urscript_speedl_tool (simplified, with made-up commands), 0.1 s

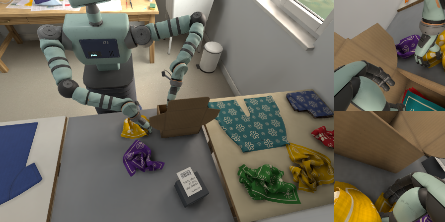R -67 912 525, 0 100 0, 87 0 -49, 27, tips 12 19 104, 18 59 105, 4 60 105. L 66 752 601, 0 100 0, 19 0 98, 35, tips 13 -16 104, 18 -63 105, 3 -63 105. Base. Camera 1704, 5 80 59, 100 -6 0

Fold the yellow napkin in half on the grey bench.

right: speedl(in_tool([0.000, 0.000, 0.000, 0.00, 0.00, 0.00]), a=5)
right: rq_move(199)
right: set_thumb([0.000, 0.000, 0.000])
right: set_index([0.000, 0.000, 0.000])
right: set_middle([0.000, 0.000, 0.000])
left: speedl(in_tool([0.000, 0.000, 0.000, 0.00, 0.00, 0.00]), a=5)
left: rq_move(145)
left: set_thumb([0.000, 0.000, 0.000])
left: set_index([0.000, 0.000, 0.000])
left: set_middle([0.000, 0.000, 0.000])
set_base([0.000, 0.000, 0.00])
